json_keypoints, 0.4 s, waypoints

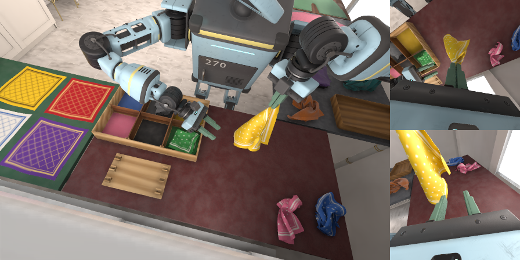R 425 6 210, 20 89 -42, 97 -22 -1, 40. L 382 158 385, 1 -1 -100, 65 76 0, 1. Base. Camera 785 -43 793, -51 -4 -86, -22 97 9
{"right": {"points": [401.3, -100.3, 260.0, 396.4, 12.8, 210.4, 454.5, -0.5, 210.0]}, "left": {"points": [381.6, 158.7, 505.4, 389.3, 165.9, 385.4, 375.4, 149.7, 385.4]}, "base": [0.0, 0.0, 0.000]}

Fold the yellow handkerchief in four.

{"right": {"points": [401.4, -100.3, 260.1, 396.5, 12.9, 210.4, 454.6, -0.5, 210.0]}, "left": {"points": [378.4, 156.1, 505.4, 384.6, 163.2, 385.3, 373.2, 146.7, 385.4]}, "base": [-0.6, -0.3, 0.000]}
